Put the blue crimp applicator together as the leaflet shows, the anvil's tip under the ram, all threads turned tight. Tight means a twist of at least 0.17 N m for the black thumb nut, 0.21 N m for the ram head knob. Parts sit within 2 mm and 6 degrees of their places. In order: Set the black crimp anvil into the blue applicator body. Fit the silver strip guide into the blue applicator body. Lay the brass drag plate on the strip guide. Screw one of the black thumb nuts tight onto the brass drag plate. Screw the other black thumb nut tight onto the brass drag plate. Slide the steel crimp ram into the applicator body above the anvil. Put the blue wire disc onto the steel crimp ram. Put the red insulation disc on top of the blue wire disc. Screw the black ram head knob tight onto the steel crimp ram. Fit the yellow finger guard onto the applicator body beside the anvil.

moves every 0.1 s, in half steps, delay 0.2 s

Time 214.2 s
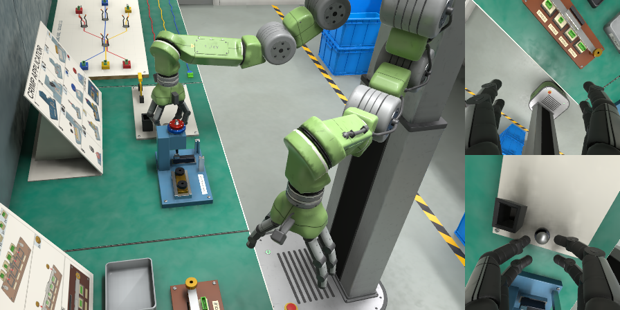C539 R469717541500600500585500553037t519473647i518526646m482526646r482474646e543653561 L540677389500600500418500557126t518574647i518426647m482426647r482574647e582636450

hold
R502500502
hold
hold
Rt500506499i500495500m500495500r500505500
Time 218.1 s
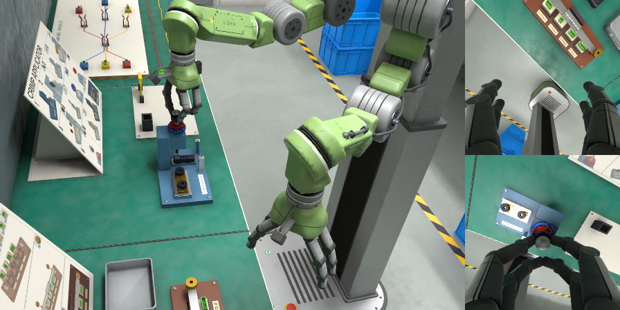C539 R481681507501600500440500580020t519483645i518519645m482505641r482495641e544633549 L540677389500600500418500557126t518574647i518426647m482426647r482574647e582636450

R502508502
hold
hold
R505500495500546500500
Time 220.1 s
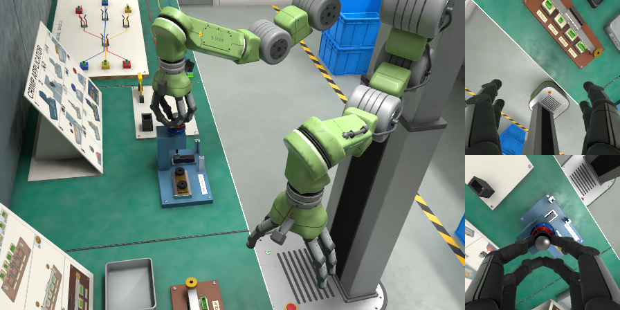C539 R475683501499600500584501446020t518483645i518519645m482505641r482495641e536644543 L540677389500600500418500557126t518574647i518426647m482426647r482574647e582636450

R499500518500616500500e498500508
R502500519500616500500e500502508
R504500519500614500500
R509500518500614500500
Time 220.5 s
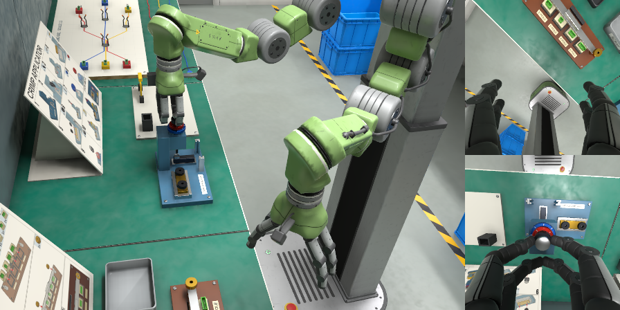C539 R473683504499600500517500401020t518483645i518519645m482505641r482495641e535644544 L540677389500600500418500557126t518574647i518426647m482426647r482574647e582636450

R511500516500608500500
R508500510500570500500
Re511474508
hold
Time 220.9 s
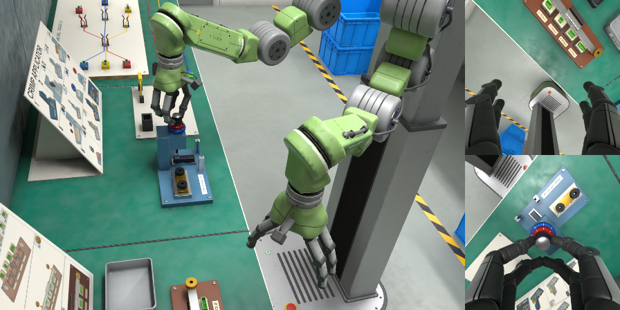C539 R474683507500600501441500420020t518483645i518519645m482505641r482495641e536647545 L540677389500600500418500557126t518574647i518426647m482426647r482574647e582636450

hold
Rt500514495i500480493m500489495r500511495
Rt500501500i500499500m500499500r500501500
Rt500499500i500501500m500501500r500499500
Rt500499500i500501500m500501500r500499500
Rt500499499i500501499m500501499r500499499
R502500502
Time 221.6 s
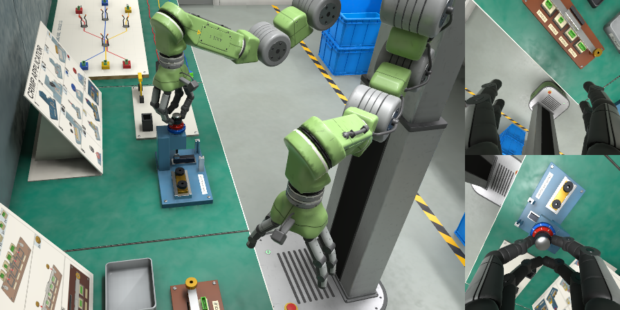C539 R474683508500600501432501427024t518481646i518521646m482507642r482493642e536647545 L540677389500600500418500557126t518574647i518426647m482426647r482574647e582636450

hold
hold
R508496510
R520496524498496500500
R512496533498492500500t500501500i500499500
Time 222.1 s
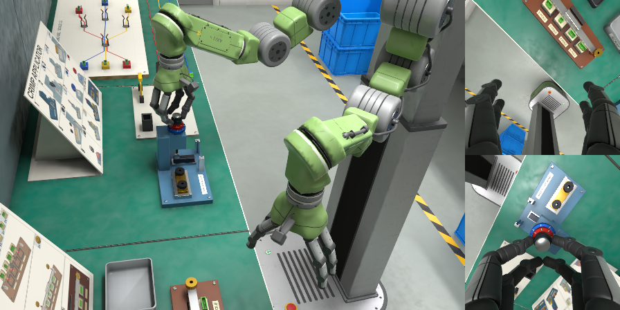C539 R475684508500600501432501427026t518480645i518522645m482508641r482492641e536648545 L540677389500600500418500557126t518574647i518426647m482426647r482574647e582636450

R486498532500492500500i500494499
R463502513502492500500i500487498
R453502481500490500500i500485498
R470498455500490500500i500492499m500502501r500498501
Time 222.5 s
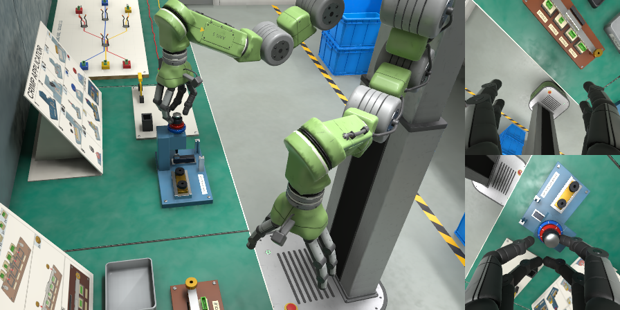C539 R475683512500600500435500424036t518480645i518532647m482508641r482492641e538648548 L540677389500600500418500557126t518574647i518426647m482426647r482574647e582636450

R501498451500492500500t500499501i500499500m500509503r500491503
R532498461500492502500t500498501i500502501m500511504r500489504
R554498466498492500500
R562500484498492500500t503508499i500502501
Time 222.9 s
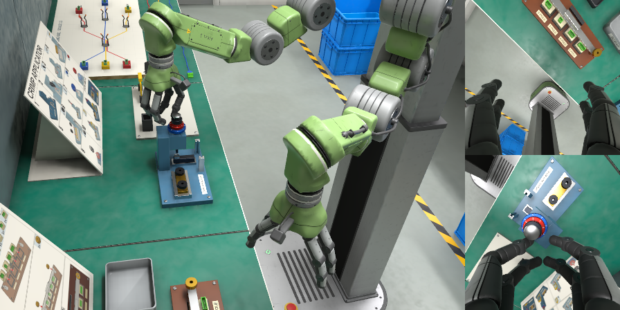C539 R468683506500600501439501420025t517477646i518519645m482510642r482490642e531646543 L540677389501600500418500557126t518574647i518426647m482426647r482574647e582636450

R552496518498492502500t502513498
R526500544500494500500t501506499
R491500549500494498500t500500499m500502501r500499501
R465502542500492498500t500498500m500498500
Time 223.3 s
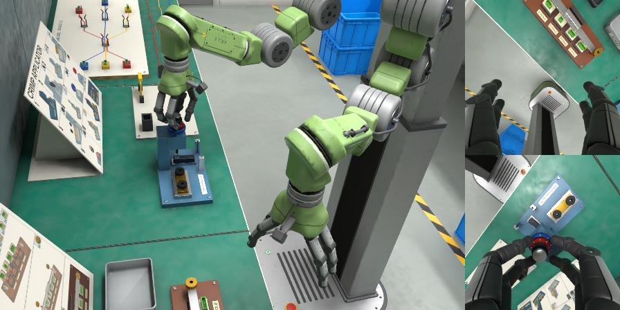C539 R479683504499600500445500416026t518479647i518521646m482518645r482481645e538648545 L541677389500600500418500557126t518574647i518426647m482426647r482574647e582636450

R451500533500492500500m500498500
R449502511502494500500i500489498
R456502473502492500500i500485497
R481498451500492502500i500493498r500499500
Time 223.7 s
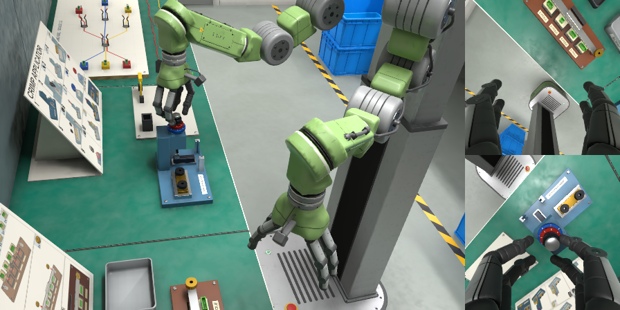C539 R474683511500600500450500413038t519479646i518533648m482520646r482480646e536647548 L541677389500600500418500557126t518574647i518426647m482426647r482574647e582636450

R513496452500492502500i500499500m500501500
R539496465500492502500i500502501m500502501r500498501
R556498474498492500500
R558498495498492500500t502510498r500499500
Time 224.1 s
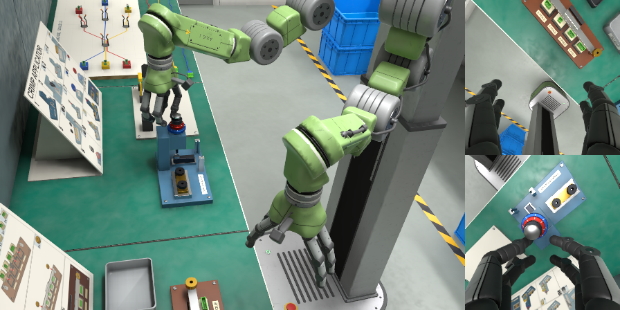C539 R468684505500600501455501411028t518475647i518519646m482520646r482480646e531645543 L540677389501600500418500557126t518574647i518426647m482426647r482574647e582636450

R543498529500492500500t501513498i500501500
R517500550500492500500t500505499
R485500548498492500500t499500500
R461500533500492498500t500498500
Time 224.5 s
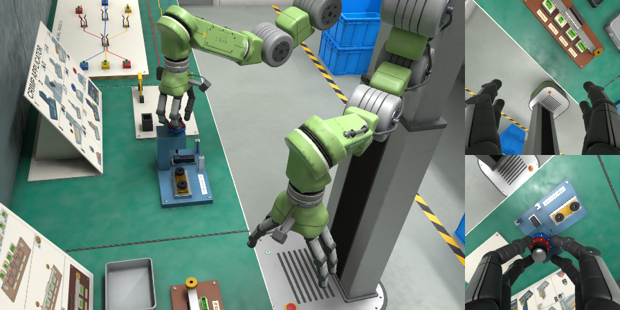C539 R479683504499600501461500408027t519479646i518521647m482522647r482479646e538647545 L541677389500600500418500557126t518574647i518426647m482426647r482574647e582636450

R447500522502494500500
R447502500502494500500i500489498
R462502466500492500500i500486497
R491498449500492502500i500494499
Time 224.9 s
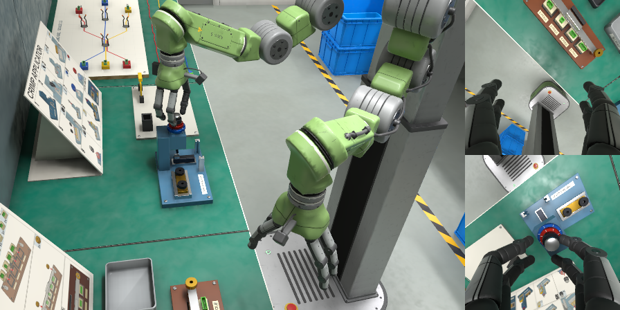C539 R473683510500600500467500406038t518479646i518533648m482522647r482479646e535646547 L541677389500600500418500557126t518574647i518426647m482426647r482574647e582636450

R525496456500492502500i500499500
R548496473500492502500
R560500485498492500500i500502501
R556500505498492498500t502510498
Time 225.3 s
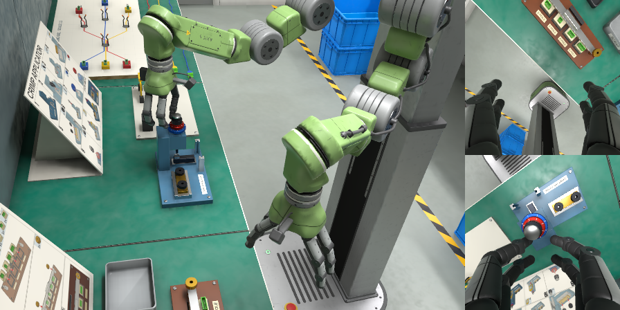C539 R469684503500600501472501404029t518475647i518520646m482522647r482479646e531645542 L540677389501600500418500557126t518574647i518426647m482426647r482574647e582636450

R536498535500494500500t501512498
R507500550500494500500t500504500
R475502544500492498500t499500500
R454500526500492498500t500498500
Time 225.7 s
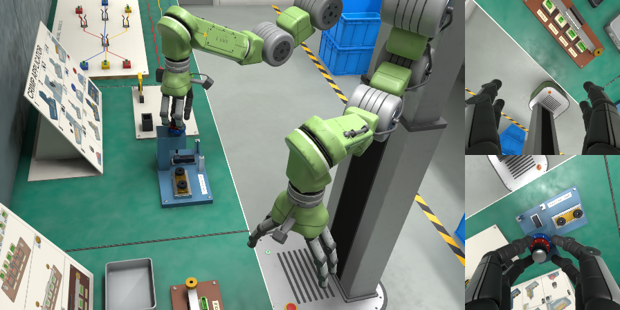C539 R479683504499600500478500402027t519479646i518522647m482522647r482479646e539647545 L541677389500600500418500557126t518574647i518426647m482426647r482574647e582636450

R444500514500492500500t500498500
R451502491502492500500i500489497
R471500460500492502500i500486497
R502498447500492502500i500494498
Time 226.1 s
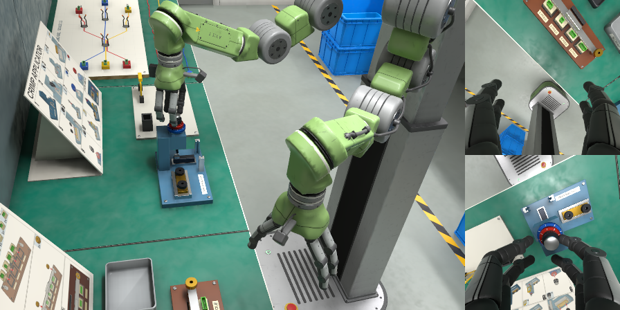C539 R472684509500600500484500401038t518478646i518533649m482522647r482479646e534646546 L541677389500600500418500557126t518574647i518426647m482426647r482574647e582636450

R532496459500492502500i500499500
R550496481500492502500
R562500496498492500500i500502501
R554500515498492498500t502511498
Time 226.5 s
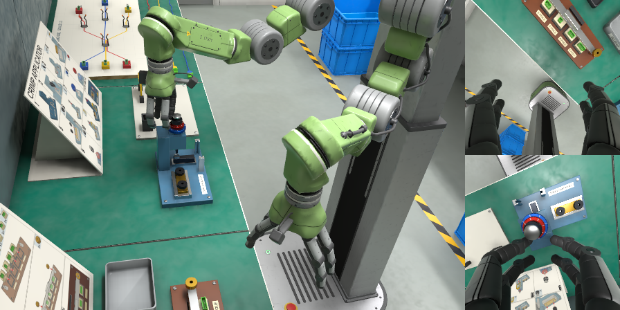C539 R469684502500600501490501401030t518475647i518520646m482522647r482479646e531644541 L540677389501600500418500557126t518574647i518426647m482426647r482574647e582636450

R529498540500494500500t501512498
R498500553500494500500t500504499
R470502539500492498500t500499500
R452500517500492498500
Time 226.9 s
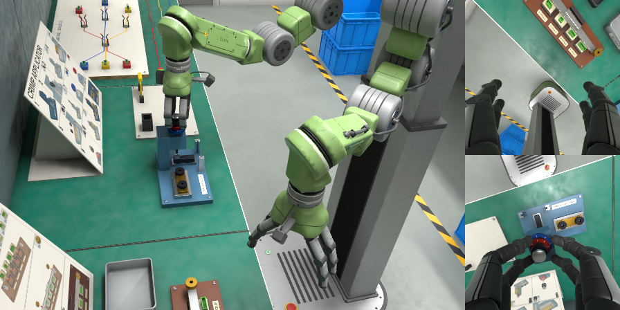C539 R479683505499600500496500400027t519479646i518522647m482522647r482479646e539647545 L541677389500600500418500557126t518574647i518426647m482426647r482574647e582636450

R443498501502492500500
R453502481502492502500i500489498
R478502455500492502500i500486497
R512498449498492502500i500494498
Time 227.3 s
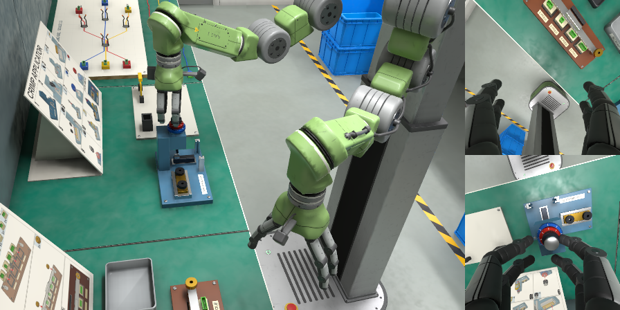C539 R471684508500600500502500400038t519478646i518533648m482522647r482479646e534645545 L541677389500600500418500557126t518574647i518426647m482426647r482574647e582636450

R539494467500492502500i500499500
R555496490500492502500
R560500505498492500500i500502501
R551500522498494498500t501510498
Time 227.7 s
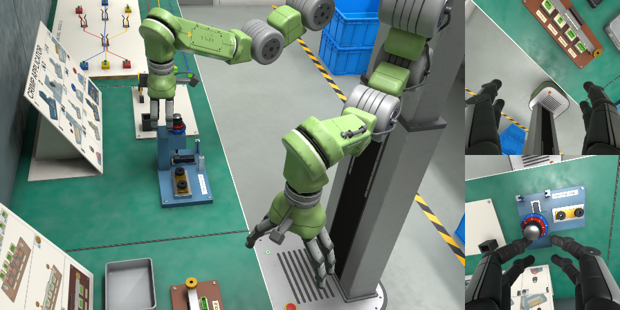C539 R470684500499600501508501400030t518474647i518520646m482522647r482479646e532644541 L540677389501600500418500557126t518574647i518426647m482426647r482574647e582636450

R521500547500494498500t501512497
R488500551500492498500t500504499
R461502531500492498500t500500501
R449500509500492500500t500498501
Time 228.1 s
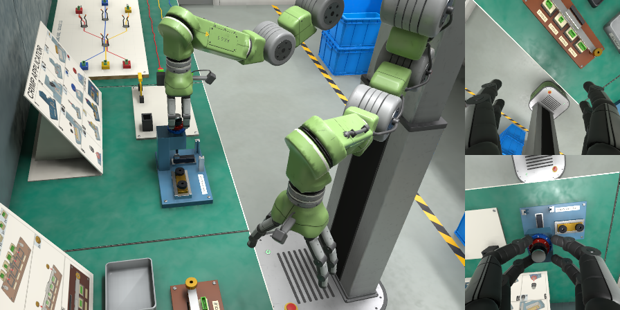C539 R479684505499600500514500401027t518479646i518522647m482522647r482478646e539646546 L541677389500600500418500557126t518574647i518426647m482426647r482574647e582636450

R446498494502492502500
R460502476502492502500i500489498
R489500451500492500500i500486498
R522498449500492500500i500493499
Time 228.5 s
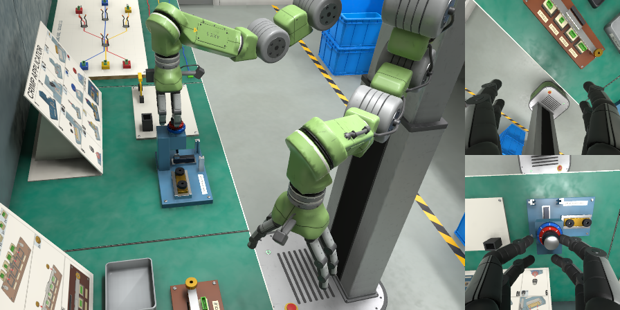C539 R471684507500600500520500402038t519478647i518532648m482522647r482478646e533644545 L541677389500600500418500557126t518574647i518426647m482426647r482574647e582636450

R544496472500492502500i500499500
R553498502500492502500i500502500
R560500518498492500500
R549500520t502511498
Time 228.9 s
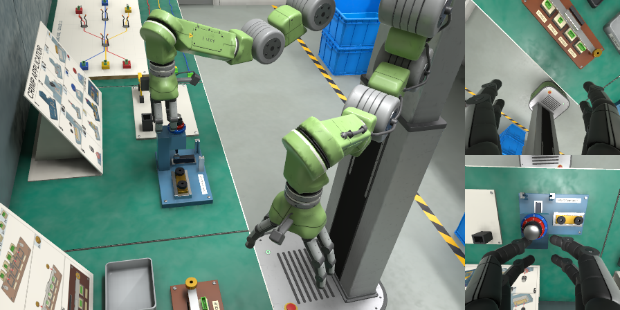C539 R471684499500600501526501403030t518474647i518520646m482522647r482478646e532643540 L540677389501600500418500557126t518574647i518426647m482426647r482574647e582636450

R526498511t501512497
R506500503500500498500t500505499
Rt499500500r500502500
Rt500498501e511456508
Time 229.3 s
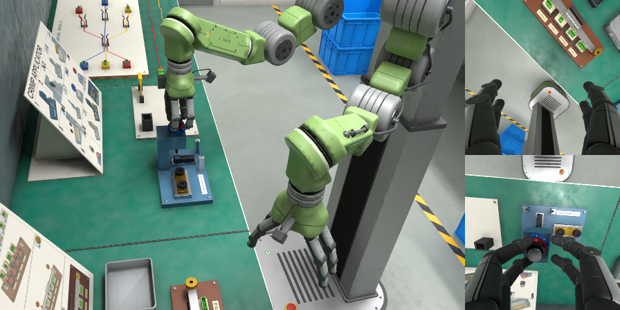C539 R479684502499600500530500405027t519479646i518522646m482522647r482476647e539646544 L541677389500600500418500557126t518574647i518426647m482426647r482574647e582636450

Rr500504500
Rt500498500
R499500516500498500500t500499500r500504499
R490500541500496500500r500504499
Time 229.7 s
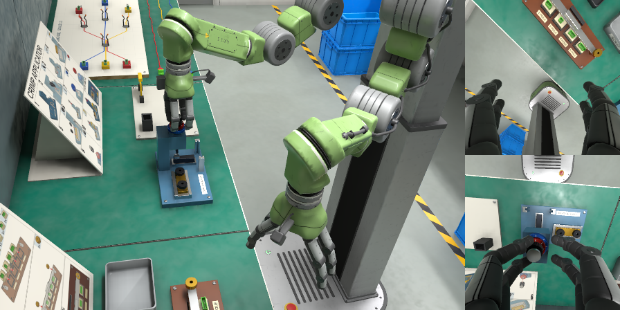C539 R479684501500600500530500405027t519479647i518522646m482522647r482476647e539646544 L540677389501600500418500557126t518574647i518426647m482426647r482574647e582636450

R475500546500494500500r500503499e494488519 Le498502498
R461498525498492500500r500501500
R453498499500492500500r500499500
R448498482502492502500
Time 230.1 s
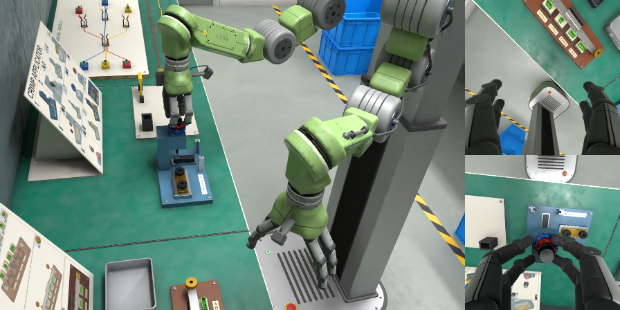C539 R477684507500600500533500405028t519478647i518522646m482523647r482480646e539645547 L541677389500600500418500557126t518574647i518426647m482426647r482574647e582636450

R462500466502492502500i500488498r500498500
R493502450500492502500i500486498
R529500455498492502500i500493499
R550494481498492502500i500499500
